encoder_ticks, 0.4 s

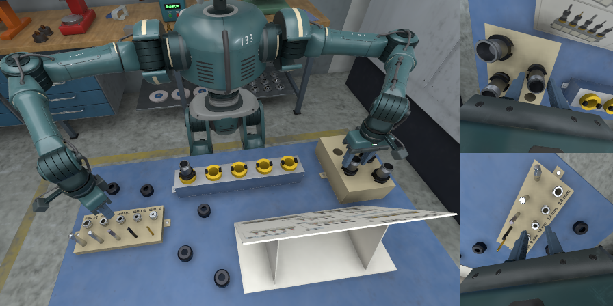R joints 110 71 -122 103 -87 76 -105, 428 -391 111, 0 0 -100, -71 -70 0, 34. L joints 84 77 -88 115 87 -87 38, 386 357 127, 0 0 -100, -1 -100 0, 46. Torso joints 424. Base. Camera 760 -64 690, -64 6 -77, 13 99 -3
3304,2854,658,3216,1063,2914,854,34,3003,2925,1050,3361,3038,1054,2482,46,424,0,0,2048

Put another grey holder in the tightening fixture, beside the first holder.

3304,2854,658,3216,1063,2914,854,34,3003,2925,1050,3361,3038,1053,2482,20,424,0,0,2048
